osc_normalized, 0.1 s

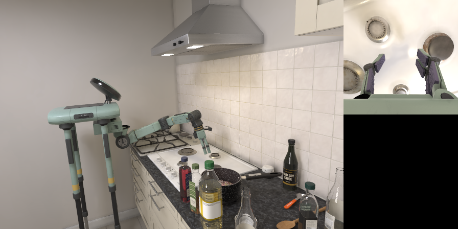R 736 -417 1006, 25 -8 -96, -24 -97 1, 78. Base. Camera 98 -1693 1524, 30 94 -18, 95 -32 -6

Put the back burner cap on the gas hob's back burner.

[0.016, 0.149, 0.000, -0.005, 0.004, 0.043, -0.29, 0.000, 0.000, 0.000]
